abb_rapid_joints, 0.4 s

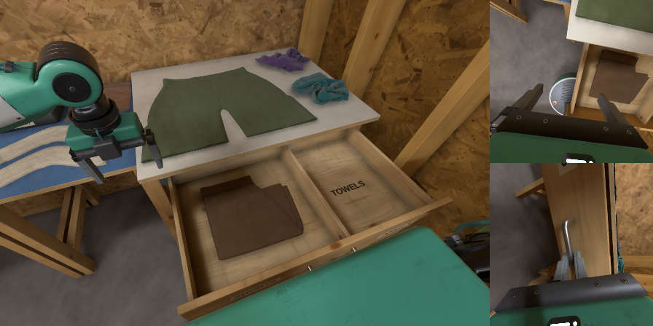R joints 17 79 -122 138 -83 -83 33, 197 -313 41, 90 13 -41, 41 1 91, 12. L joints 95 34 -83 115 98 -97 81, 492 99 291, 0 0 -100, 0 -100 0, 110. Torso joints 572. Base. Head -20 49. Camera 131 -28 650, 62 -23 -75, -34 -94 0
T_ROB_R: MoveAbsJ [17.2,78.8,-122.1,137.6,-83.1,-83.3,33.1], vmax, fine, tool0;
T_ROB_R: g_MoveTo 11.9;
T_ROB_L: MoveAbsJ [94.7,34.3,-82.9,114.8,97.5,-97.3,81.2], vmax, fine, tool0;
T_ROB_L: g_MoveTo 110.0;
Set_torso [571.6];
Set_base [0.0,0.0,0.0];
Set_head [-20.2,48.6];

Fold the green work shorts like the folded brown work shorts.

T_ROB_R: MoveAbsJ [17.9,79.7,-121.5,138.4,-81.5,-81.2,32.8], vmax, fine, tool0;
T_ROB_R: g_MoveTo 0.5;
T_ROB_L: MoveAbsJ [94.7,34.3,-82.9,114.5,97.5,-97.3,81.0], vmax, fine, tool0;
Set_base [-0.5,0.0,-0.1];
